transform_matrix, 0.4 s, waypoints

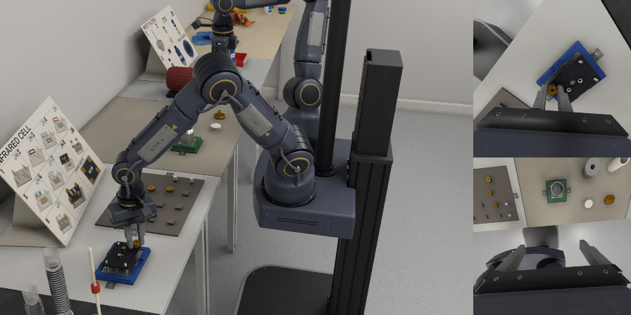R 329 -174 314, 0 0 -100, 0 -100 0, 110. L 428 413 47, 0 0 -100, 77 64 0, 20. Base. Camera -25 1389 900, 17 -85 -50, -98 -20 1
right matrix: 1.000 0.000 -0.002 0.329 0.000 -1.000 0.000 -0.174 -0.002 0.000 -1.000 0.314; gripper: 0.110
left matrix: -0.640 0.768 0.004 0.428 0.768 0.640 -0.001 0.413 -0.003 0.003 -1.000 0.047; gripper: 0.020
base: 0.000 0.000 0.000

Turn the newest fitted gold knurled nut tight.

right matrix: 1.000 0.000 -0.001 0.329 0.000 -1.000 0.000 -0.174 -0.001 0.000 -1.000 0.314
left matrix: 0.245 0.970 0.005 0.427 0.970 -0.245 0.001 0.415 0.002 0.005 -1.000 0.047; gripper: 0.010
